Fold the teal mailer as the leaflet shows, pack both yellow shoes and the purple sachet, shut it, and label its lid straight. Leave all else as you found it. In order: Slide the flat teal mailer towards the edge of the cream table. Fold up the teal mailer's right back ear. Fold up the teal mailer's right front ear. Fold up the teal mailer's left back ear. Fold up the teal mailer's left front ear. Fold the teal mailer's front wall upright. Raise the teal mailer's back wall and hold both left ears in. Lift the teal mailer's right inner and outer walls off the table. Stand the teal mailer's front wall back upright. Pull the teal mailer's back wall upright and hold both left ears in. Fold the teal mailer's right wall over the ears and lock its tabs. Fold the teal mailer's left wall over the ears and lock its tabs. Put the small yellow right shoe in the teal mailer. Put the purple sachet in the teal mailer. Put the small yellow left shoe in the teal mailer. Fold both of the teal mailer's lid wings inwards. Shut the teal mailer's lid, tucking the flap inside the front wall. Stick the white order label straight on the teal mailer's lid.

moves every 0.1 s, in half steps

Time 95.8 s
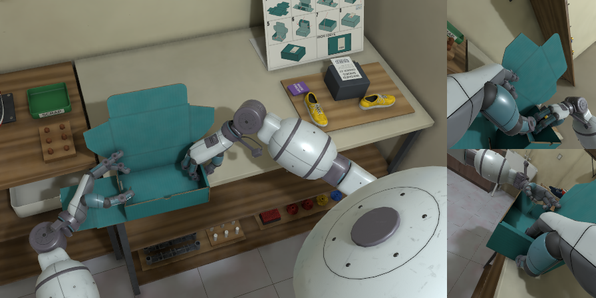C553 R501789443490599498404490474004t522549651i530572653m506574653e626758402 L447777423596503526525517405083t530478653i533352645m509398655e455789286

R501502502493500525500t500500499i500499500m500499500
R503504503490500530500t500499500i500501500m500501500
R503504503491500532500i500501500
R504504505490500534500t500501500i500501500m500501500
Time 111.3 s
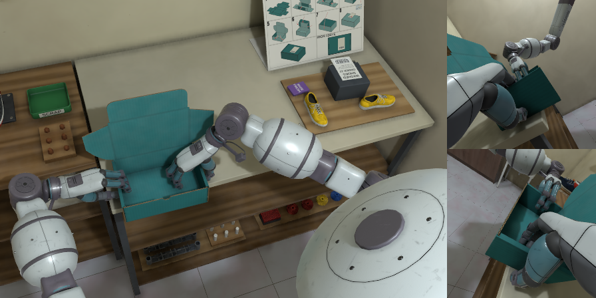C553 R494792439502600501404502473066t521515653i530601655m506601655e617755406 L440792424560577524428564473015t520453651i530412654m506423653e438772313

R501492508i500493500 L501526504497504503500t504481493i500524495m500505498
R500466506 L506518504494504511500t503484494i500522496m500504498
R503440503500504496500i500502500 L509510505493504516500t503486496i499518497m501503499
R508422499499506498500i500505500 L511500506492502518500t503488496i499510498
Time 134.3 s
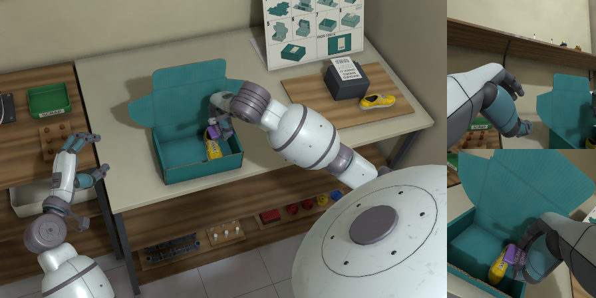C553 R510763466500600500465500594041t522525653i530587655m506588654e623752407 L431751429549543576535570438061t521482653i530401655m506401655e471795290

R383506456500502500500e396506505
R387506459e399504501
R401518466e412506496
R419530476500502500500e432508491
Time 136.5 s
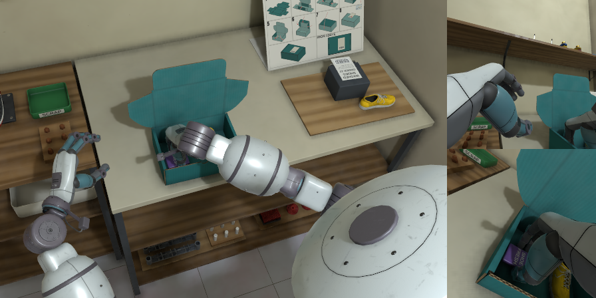C553 R481792459500600500467500594045t521523653i531588655m506589654e598762400 L431751429549543576535570438061t521482653i530401655m506401655e471795290

R500496500t500498500i500503500m500503500
R500496500t500494500i500509500m500507500
R500490500t500490500i500512500m500510500
R500482500t500490500i499511500m500511501
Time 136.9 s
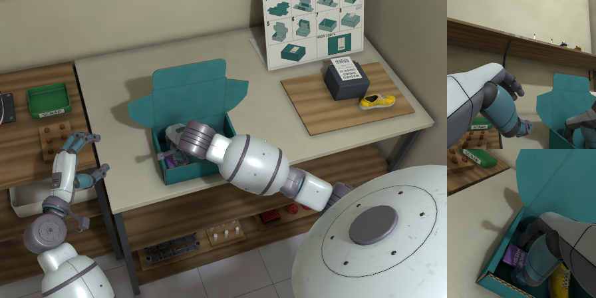C553 R482791459500600500467500594058t521518653i531597655m506596654e598762400 L431751429549543576535570438061t521482653i530401655m506401655e471795290

R499462498t500495500
R501442497m500504500
R503422497e494472524
R507414497e498466527
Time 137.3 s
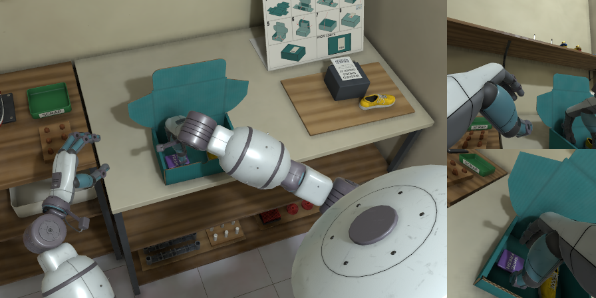C553 R482779459500600500467500594070t521513653i530603655m506603654e597758403 L431751429549543576535570438061t521482653i530401655m506401655e471795290

R525420503e510470524
R546436512e529478519
R576458523499502498500e555486515
R599476532e579492509
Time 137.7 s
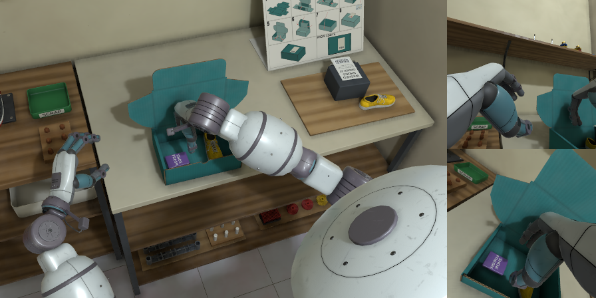C553 R491765461500600500467500595070t521513653i530603655m506603654e604753407 L430751429549543576535570438061t521482653i530401655m506401655e471795290

R614488537e593496502
R617492539499500498500e598494498
R620492541501502497500e599488495
R620494541
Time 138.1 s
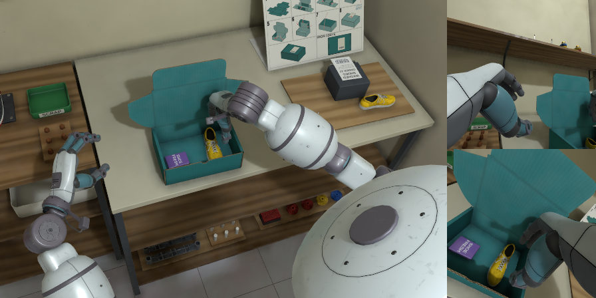C553 R513763468501600501468500595070t521513653i530603655m506603654e625752407 L431751429549543576534570438061t521482653i530401655m506401655e471795290

R620492541499502498500
R620494542
R618498543499502498500e592478483
R617496546e588472482
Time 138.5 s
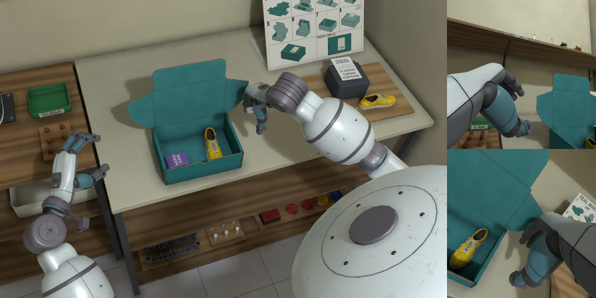C553 R539762477502600501469500595070t521513653i530603655m506603654e645748403 L431751429549543576535570438061t521482653i530401655m506401655e471795290

R617498546501502497500e582474480
R616500548e577474478
R615502551501502497500e571472478
R614502554501502497500
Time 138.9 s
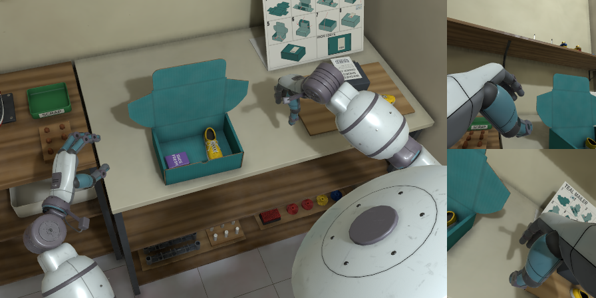C553 R568761488504600501470500595070t521513653i530603655m506603654e662742398 L431751429549543576535570438061t521482653i530401655m506401655e471795290

R614504554
R615504555499502498500
R612506554501502497500
R612506554501502497500
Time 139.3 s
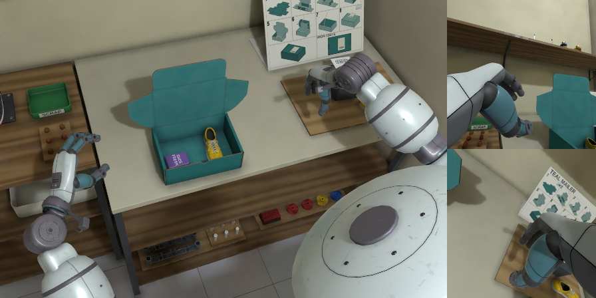C553 R593762500505600501471500596070t521513653i530603655m506603654e674737394 L431751429549543576535570438061t521482653i530401655m506401655e471795290

R615504555501504497500
R615504555e535470490
R612506554501502497500
R613504556503502497500
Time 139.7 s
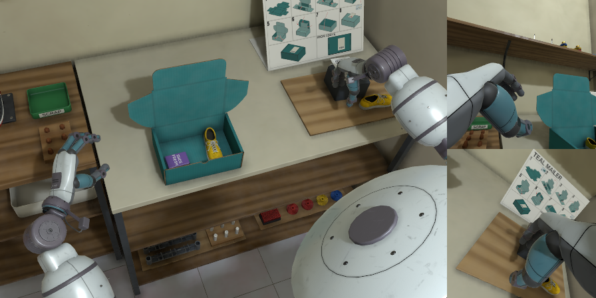C553 R618763512507600501473501596070t521513653i530603655m506603654e681731392 L431751429549543576535570438061t521482653i530401655m506401655e471795290

R610504555503502497500
R612504554
R607508552501502497500
R601514548
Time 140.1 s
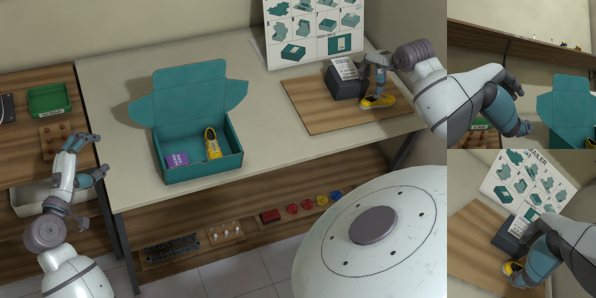C553 R642764524508600502474500596070t521513653i530603655m506603654e682728392 L431751429549543576534570438061t521482653i530401655m506401655e471795290

R579528537501502497500
R556542527503502497500
R533558517
R518562508
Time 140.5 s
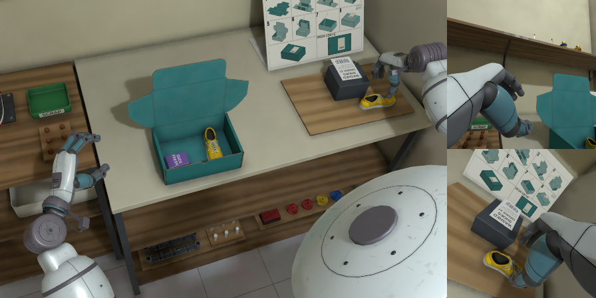C553 R655772530509600502475500597070t521513653i530603655m506603654e680728394 L431751429549543576535570438061t521482653i530401655m506401655e471795290

R507542501
R500514500
hold
R497500499499500498500
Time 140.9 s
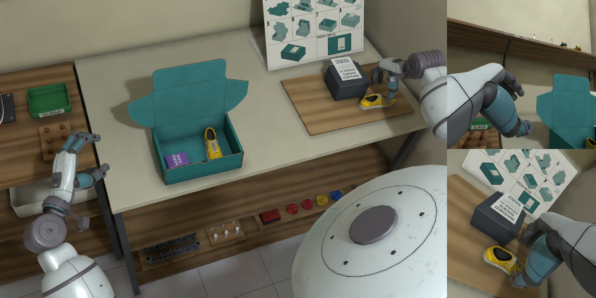C553 R656778531510599503475500597070t521513653i530603655m506603654e679730393 L431751429549543576534570438061t521482653i530401655m506401655e471795290

hold
hold
hold
hold
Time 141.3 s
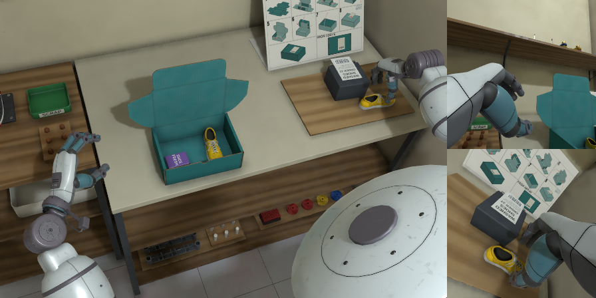C553 R656778531510599503475500597070t521513653i530603655m506603654e679730394 L431751429549543576535570438061t521482653i530401655m506401655e471795290

R500516500t500504500i500497500m500497500
R501532497500498500500t500506500i500495500m500495500
R501540497500496500500e500506496
R501534497t500504500i500495500m500495500
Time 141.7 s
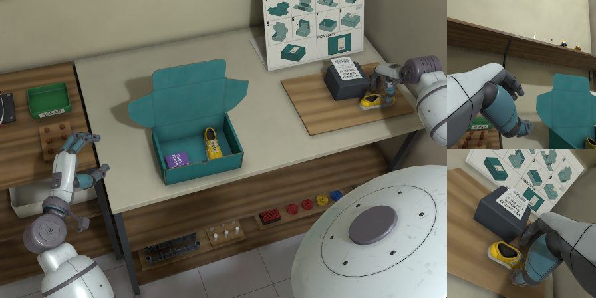C553 R656784531510599503473500596061t521518653i530598655m506599654e679732393 L431751429549543576535570438061t521482653i530401655m506401655e471795290

R501528497500498500500t500504500i500495500m500495500
R499524498i500495500m500495500
R500512500t500504500i500494500m500495500
R500506500t500504500i500494500m500495500
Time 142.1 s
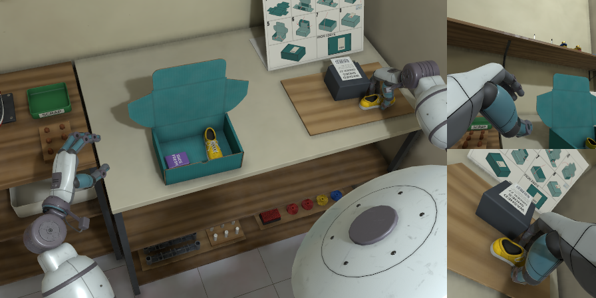C553 R656788530510599503473500596050t521522653i529592655m506592654e678733393 L431751429549543576535570438061t521482653i530401655m506401655e471795290

Rt500504500i500494500m500495500
Rt500504500i500494500m500495500
Rt500504500i501494500m500495500
Rt500505500i501494500m500495500
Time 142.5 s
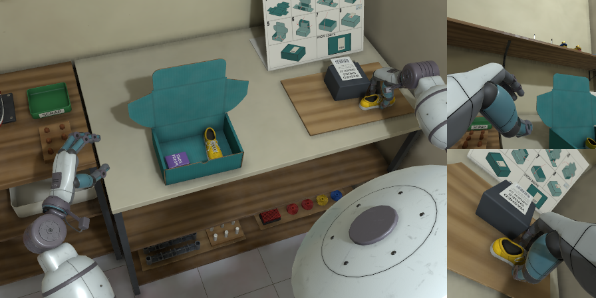C553 R656788530510599503473500596039t522526653i530585655m506586654e678733393 L431751429549543576535570438061t521482653i530401655m506401655e471795290

Rt500505500i500494500m500495500
Rt499500500i500499500m500495500
Rt500504499i500497499m500500499
Rt501510498i500494498m500499499
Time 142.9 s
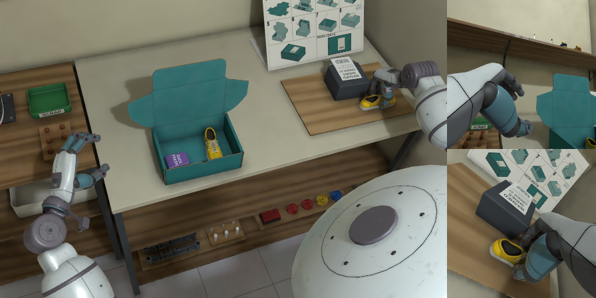C553 R656788530510599503473500596036t521527653i530583655m506584654e678733393 L431751429549543576535570438061t521482653i530401655m506401655e471795290

Rt501516497i500491498m500498499
R498498501i500490498m500496499
R498490501t501515497i500489497m500495498
R500476500m500494498
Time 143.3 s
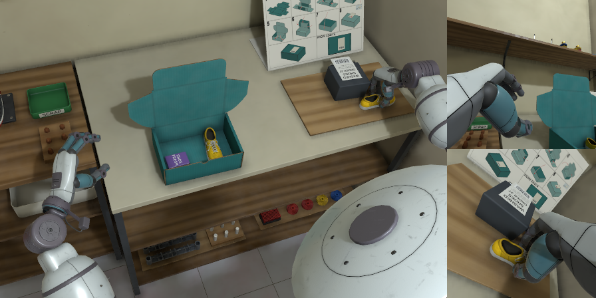C553 R656788530510599503473500596033t521530653i530582655m506584654e678733393 L431751429549543576535570438061t521482653i530401655m506401655e471795290

R500446500m500495499
R500420500
R500402500t502513497i500491498m500497499
R500402500t502514497m500496499
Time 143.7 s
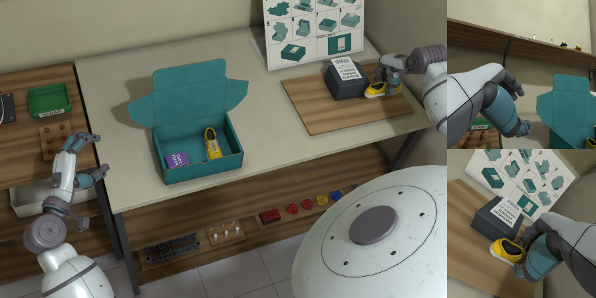C553 R656770530510599503473500596032t521530653i530581655m506583654e681728394 L431751429549543576535570438061t521482653i530401655m506401655e471795290

R501436502
R500480500i499490497
R498502501
hold
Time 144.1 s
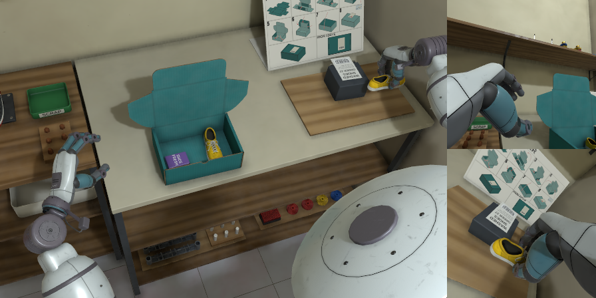C553 R656764530510599503473500596032t522530653i530581655m506583654e681725394 L431751429549543576535570438061t521482653i530401655m506401655e471795290

hold
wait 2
R500502500
hold
hold
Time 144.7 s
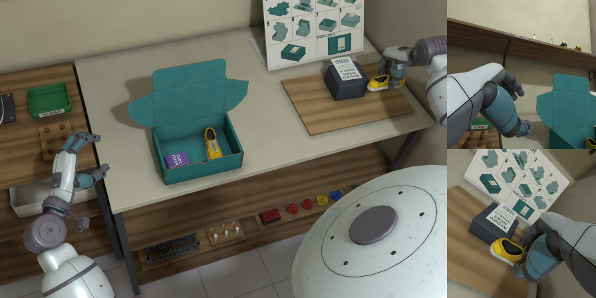C553 R656765530510599503473500596032t522530653i530581655m506583654e681725395 L431751429549543576535570438061t521482653i530401655m506401655e471795290

hold
R452498476500486500500 L498494505488500486500
R404496454500470500500 L494488511474500474500
R385496443500464500500e513508484 L492486512470498469500
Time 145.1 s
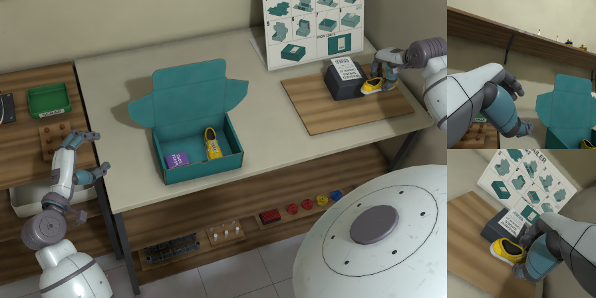C553 R649765527510599504466500594032t522530653i530581655m506583654e682727393 L431750430552544573539564434061t521482653i530401655m506401655e467794291

R385494443500464500500 L491488510470498467500
R385494445499464503500 L494486511470500467500e472484526
R387496444499462503500 L494486511468498470500e469480530
R387496444498462501500 L493488514468498470500e469480530
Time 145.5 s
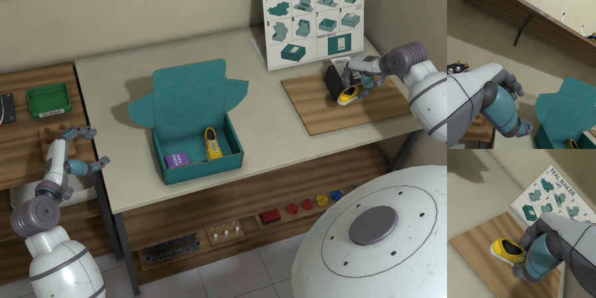C553 R624763515509599507442500581032t522530653i530581655m506583654e683729391 L429748432563545563552536422061t521482653i530401655m506401655e461790296

R385494445498464501500 L492488512470498469500
R383494445498464501500 L492488512470498469500
R385494445498464501500 L494488511468500468500
R385494445498464501500 L494488511468500468500
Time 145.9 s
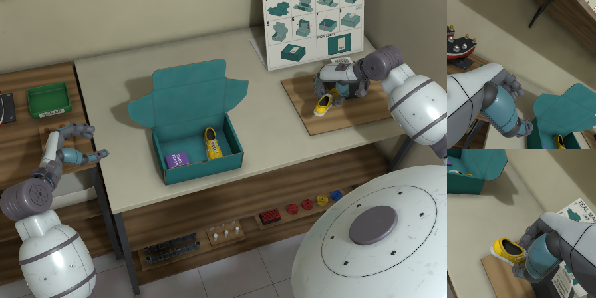C553 R597762502507599509420500560032t522530653i530581655m506583654e678732393 L428745434574542552558499418061t521482653i530401655m506401655e453785303

R385496445498462501500 L492490512468500470500
R383494445499462503500 L492490512470498469500
R386494446498464501500 L494490513470498469500
R384496447498466501500e445512530 L494492513469498471500
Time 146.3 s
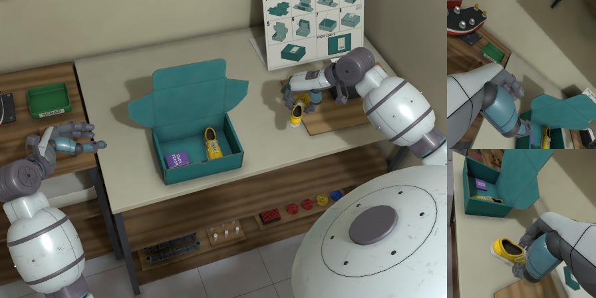C553 R575762491504599510408500539032t522530653i530581655m506583654e668737398 L427743436582535545555470422061t521482653i530401655m506401655e447779310

R383496450498466501500 L495492515467498472500
R384496452498466501500 L496492517467496472500
R383498454498466501500 L498494518466496475500
R382500457500466500500 L502494521465494477500e487468544
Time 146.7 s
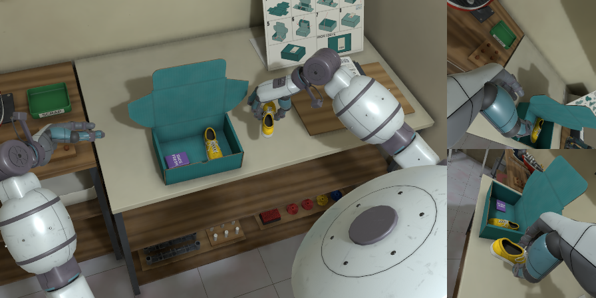C553 R547761479502599510401501511032t522530653i530581655m506583654e653739406 L427741440589525539546438436061t521482653i530401655m506401655e442772318

R382498457501468502500 L504494522466492479500
R380500459499470503500 L507494523465492482500e481462538
R381502461498470501500 L510494524461492483500e457452521
R379500462500470500500 L510494526462492485500e442442512
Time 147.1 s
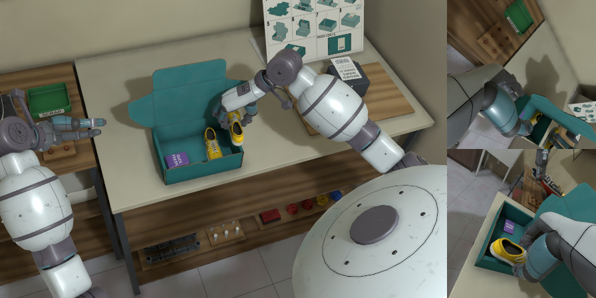C553 R521761471499599510401500487032t522530653i530581655m506583654e633741412 L429739445590522538538417459061t521482653i530401655m506401655e437764326

R382504463500470500500 L509496527460490486500e440436511
R398514472500474500500 L511492528459490488500e445430518
R419530481500482500500 L514492529459490488500e452426526
R451552491501490502500 L517492532459488488500e461424531
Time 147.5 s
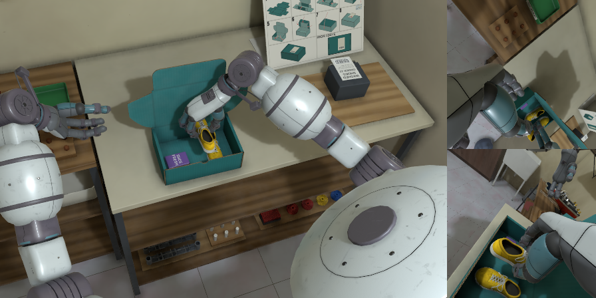C553 R498765465498600510405501469032t522530653i530581655m506583654e613741415 L431738451589525537531405489061t521482653i530401655m506401655e426749330

R477566503 L517490532460488490500e467422537
R493574505 L516488530460490490500e474420543
R500572504 L516488530460490490500e482418548
R505560507 L515486533460490490500e491416553
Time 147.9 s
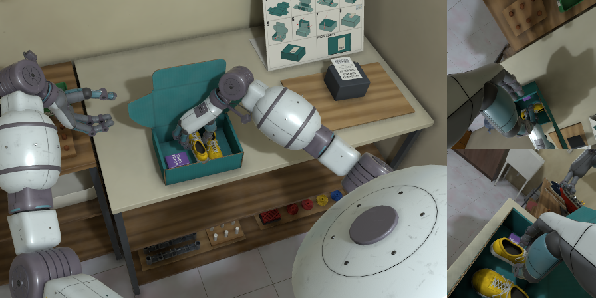C553 R495780465497599510405500467032t522530653i530581655m506583654e611746412 L435736458589529536522405521061t521482653i530401655m506401655e420733339

R509550507 L515484533457490489500e501412558
R510538509 L517486532457490489500e512414562
R510530509 L518484534460490490500e521412565
R509524505 L518484534460490490500e533410571
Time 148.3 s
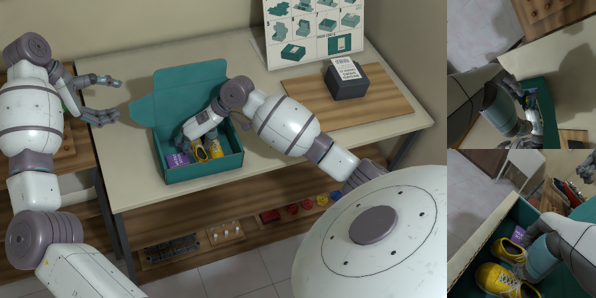C553 R497789467497599510405500468032t522530653i530581655m506583654e611749410 L438734464588533533512415552061t521482653i530401655m506401655e423714353

R503518503 L515482533462490491500e542408572
L508488520476492494500e529440546
R502508499 Le509480516
L498504501498500501500
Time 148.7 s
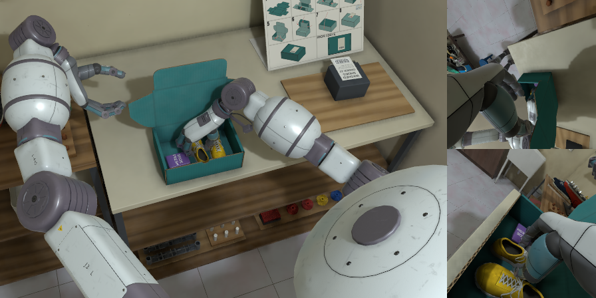C553 R497791467496599510405499467031t521530653i530581654m506583654e611750410 L440731469588534532505426567061t521482653i530401655m506401655e429701362

hold
hold
hold
hold
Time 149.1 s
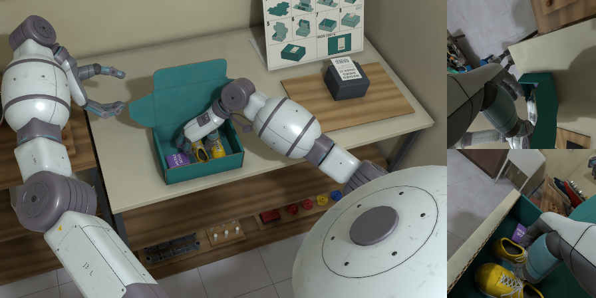C553 R497791467496599510405500468031t521530653i530581654m506582654e611750410 L440731469588535532505426567061t521482653i530401655m506401655e429701363

hold
hold
L499502503
hold
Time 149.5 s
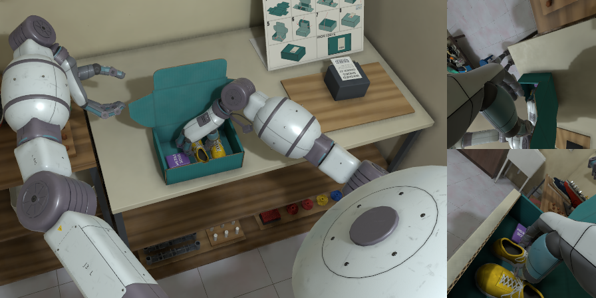C553 R497791467496599510405500468031t521530653i530581654m506582654e611750410 L440731469588535532505426567061t521482653i530401655m506401655e429701363

hold
hold
L535502512505500502500e488502492
R501510502 L569502522510500503500e487512490
L581504524512502504500
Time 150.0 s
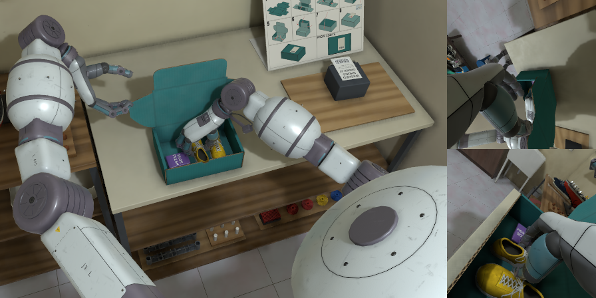C553 R497791467496599510405500468031t521530653i530581654m506582654e611750410 L447731471588535533506424564061t521482653i530401655m506401655e428702361

R503512501 L574506524515502505500
Rt500514497i500491498m500495498 L566508521517500506500
R500512500499500498500 L555506515522500506500
L539508500532500509500
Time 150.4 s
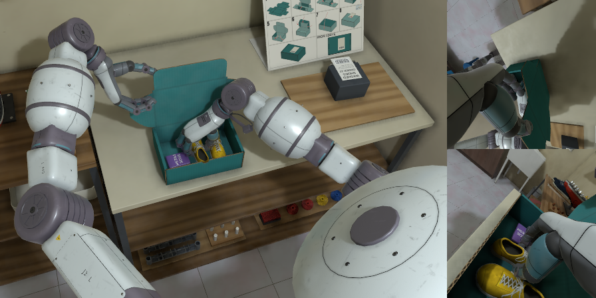C553 R497791467496599510405500468031t521530653i530581654m506582654e611750410 L462732475586534537511416554061t521482653i530401655m506401655e426708358

L525508486541498512500
L516510474546498514500
L509510468551500514500
L507512469553500515500
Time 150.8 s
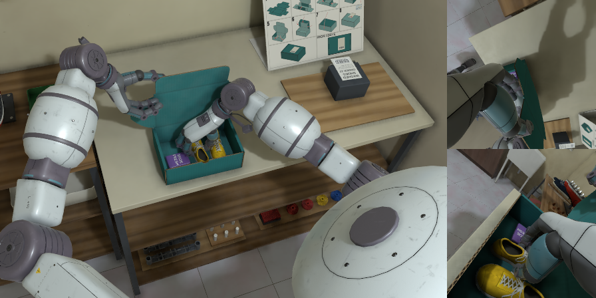C553 R497791467496599510405500468031t521530653i530581654m506582654e611750410 L466734471583529548520405523061t523483653i530401655m506401655e416719342

L509516473554500517500i500501500
L506520476554500517500
L505528481554500517500t496498500
L504536483551500514500t495498500i502499500
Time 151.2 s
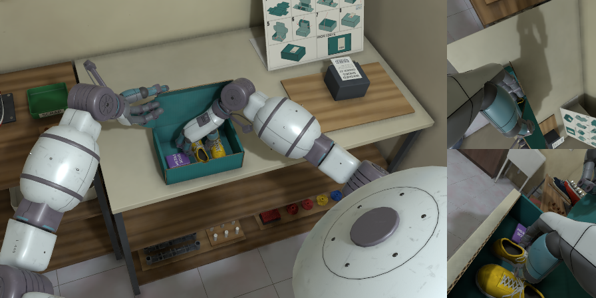C553 R497791467496599510405500468031t521530653i530581654m506582654e611750410 L468737466580519557533407486062t526485654i528404654m506401655e409730323

L503542486544502513500t492496499
Rt503514498i500491498m500497500 L504552488530502510500t488495499
L505560491515500505500t488494499i501498500m500502499
L507570495495500498500t488486499i501502500m500504499
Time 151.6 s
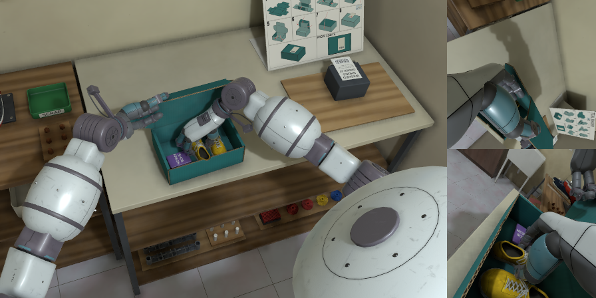C553 R497790468496599511405500468032t518528653i529579654m505582654e611749410 L468741463579512560538413467068t534492653i529406654m506401655e408737313

L506576500474502493500t488476499i500506499m500505499
L506580504457502489500t486470499i500510499m500505499
L506580510448500488500t485468499i500508499
L507574517447498491500
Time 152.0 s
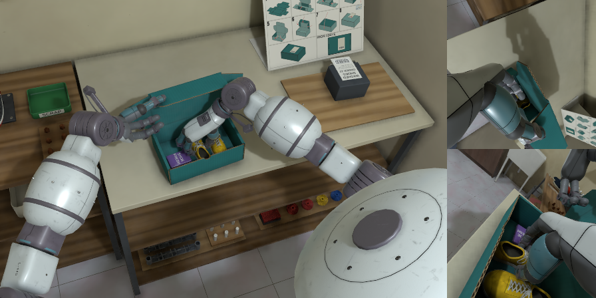C553 R498789467497599511405501468033t516529653i529581655m505585655e611749410 L467750463580516557526404489070t540501652i530414653m506407653e411737318

L506562521450496494500
L504546522457492495500e519478559
L492504523471488497500t496502500i500486501m499494501
L492498507488492503500t497510501
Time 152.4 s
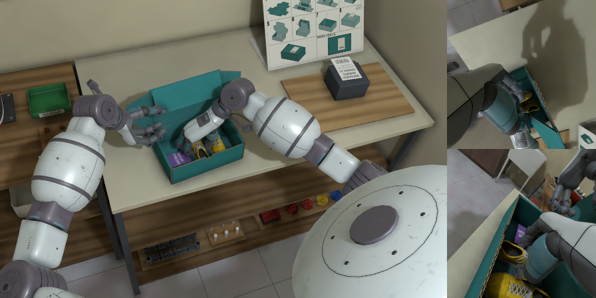C553 R497791467497599510405500467032t519529653i530580655m505583654e611750410 L468758467579527555520404519043t522473652i530413653m506407653e415733330

L495492493507500506500t498512501i500489501m500495501
L494482479525508509500t500507501
L489474468537512513500t501504500
L468472463535512512500t502501500
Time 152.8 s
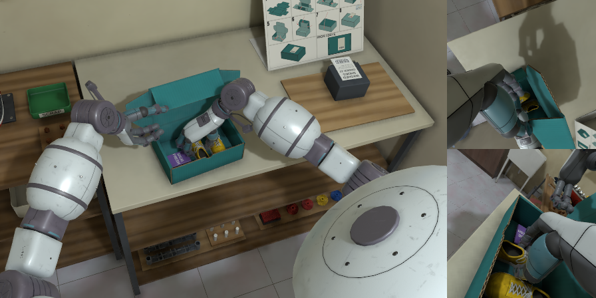C553 R497791467497599510405500467032t519529653i530580654m505583654e611750410 L467754463579524556527404503065t519487654i530402654m506402654e411734322

L445476464527508509500t502498500
L424482470519504505500t502497500
L421488474514502503500t501496500e471486445
L447492485
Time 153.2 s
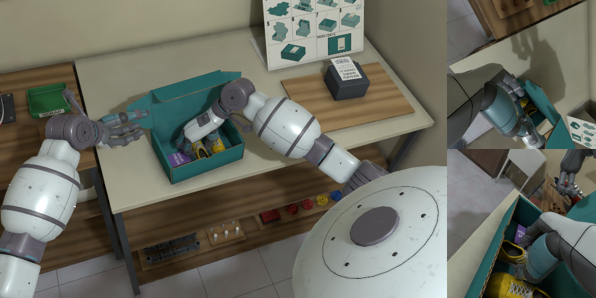C553 R497791467497599510405500467032t519529653i530580654m505583654e611750410 L452749455580519557532406486062t521485653i530402654m506402654e404733308

L481498495
hold
R501512502 Lt500499500
hold
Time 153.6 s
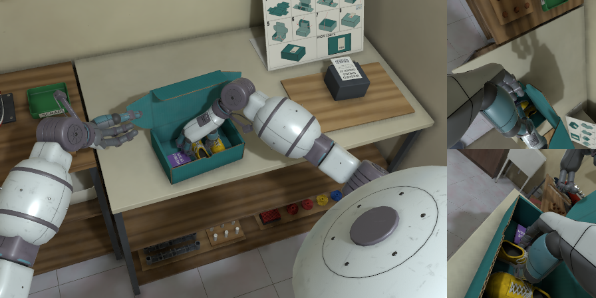C553 R497791467496599510405500467032t519529653i530580654m505583654e611750410 L450749455580518557532406486061t522483653i530402654m506402654e403732307

hold
L497504503
L497506503
hold
